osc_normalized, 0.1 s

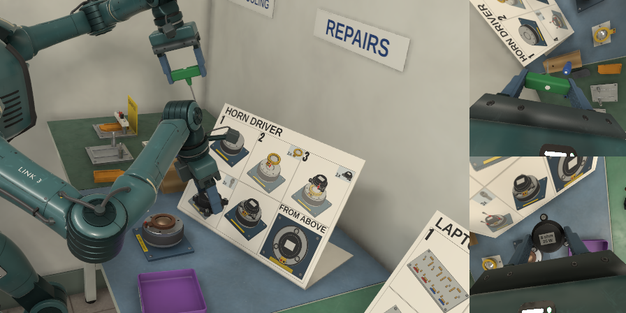R 521 -151 153, 33 6 -94, 21 -98 1, 63. L 511 149 337, 34 -6 -94, -87 36 -34, 75. Base. Camera 293 -1089 707, 25 87 -42, 97 -24 9

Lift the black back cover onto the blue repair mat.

[0.053, -0.051, -0.114, 0.000, 0.000, 0.000, 0.03, 0.000, 0.000, 0.000, 0.000, 0.000, 0.000, -0.19, 0.000, 0.000, 0.000]
